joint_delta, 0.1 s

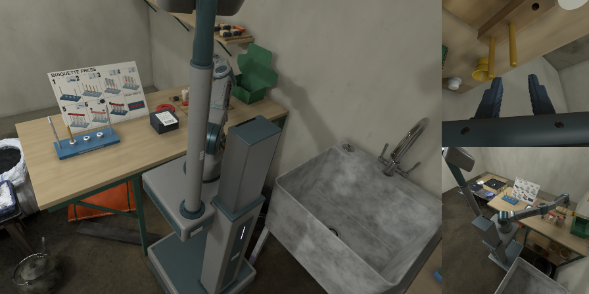R joints -126 -78 -113 40 -78 53 23, 734 -498 148, 46 -34 -82, 59 81 0, 32. Torso joints 552. Base. Camera -500 478 866, 54 -54 -65, -63 -77 11

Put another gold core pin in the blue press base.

R504492489516486481522500 B500500500
